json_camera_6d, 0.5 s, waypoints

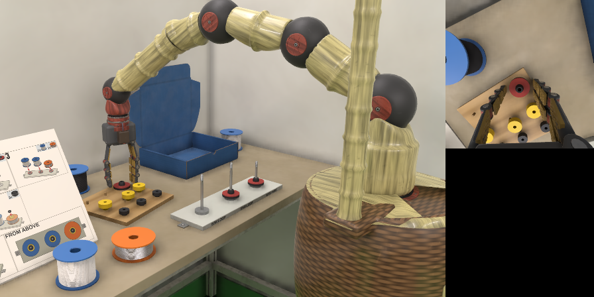R -315 94 1528, -1 96 30, 86 -15 49, 64. Base. Camera 596, 1 -95 -30
{"arm": {"position": [-0.315, 0.094, 1.528], "rotation": [-0.514, -0.258, 0.818, 0.858, -0.145, 0.493], "gripper": 0.064}, "base": [0.000, 0.000, 0.000]}

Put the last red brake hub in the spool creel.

{"arm": {"position": [-0.315, 0.099, 1.529], "rotation": [-0.506, -0.260, 0.822, 0.863, -0.143, 0.485], "gripper": 0.039}, "base": [0.000, 0.000, 0.000]}
